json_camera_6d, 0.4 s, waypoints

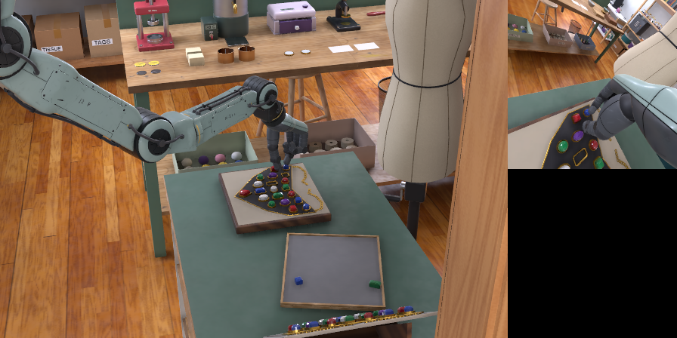R 79 -21 1922, -2 90 44, 68 -32 66, 9, tips 19 35 149, 21 72 149, 8 52 90, -13 49 80. Camera 993, -3 -87 -49
{"arm": {"position": [0.079, -0.021, 1.922], "rotation": [-0.735, -0.310, 0.603, 0.678, -0.315, 0.664], "gripper": 0.009, "thumb": [0.019, 0.035, 0.149], "index": [0.021, 0.072, 0.149], "middle": [0.008, 0.052, 0.090], "ring": [-0.013, 0.049, 0.080]}}

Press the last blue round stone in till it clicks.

{"arm": {"position": [0.076, -0.023, 1.916], "rotation": [-0.735, -0.307, 0.605, 0.677, -0.291, 0.676], "gripper": 0.015, "thumb": [0.020, 0.035, 0.149], "index": [0.019, 0.085, 0.152], "middle": [0.008, 0.052, 0.089], "ring": [-0.013, 0.049, 0.079]}}
